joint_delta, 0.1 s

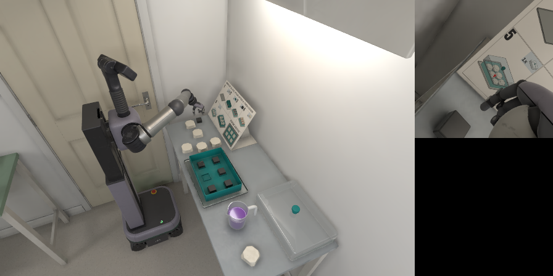R joints 110 -14 60 65 91 65 -91, 531 186 74, -11 2 -99, 99 -13 -11, 33, tips 12 8 104, 12 71 106, 5 36 62, -8 34 55. Torso joints 750. Base. Camera 131 -1125 1099, 24 69 -68, 93 -36 -3

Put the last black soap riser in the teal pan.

R501503500505499499502500t500500500i500500500m500500500r500500500 B500500500
